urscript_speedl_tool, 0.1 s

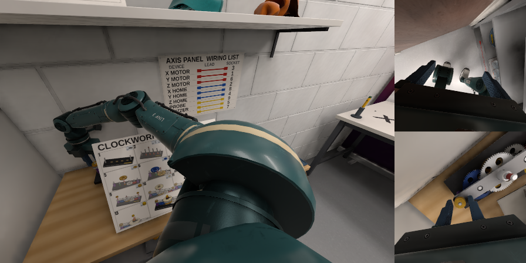R -448 455 420, 1 100 1, 100 -1 0, 35. L -284 647 -115, -8 99 8, 18 -7 98, 110. Base. Head -72 34. Camera 1312, 0 57 82, 100 0 0

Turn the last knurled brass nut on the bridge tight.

speedl(in_tool([-0.006, -0.002, -0.005, 0.04, -0.06, -1.97]), a=5) # right
rq_move(173) # right
speedl(in_tool([0.000, 0.000, 0.000, 0.00, 0.00, 0.00]), a=5) # left
rq_move(0) # left
set_base([0.000, 0.000, 0.00])
set_head([0.00, 0.00])
